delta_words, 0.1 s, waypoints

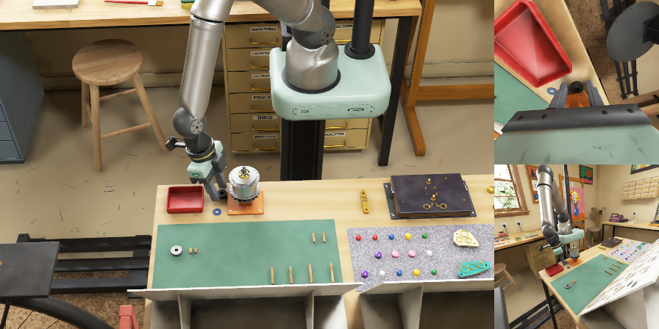R -108 1251 1145, 25 97 -9, 36 -1 93, 36. Base. Camera 1266, -2 71 70, 100 3 0

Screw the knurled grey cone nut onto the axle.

R right 1 down 2 near 1 tipleft 1 B500500500
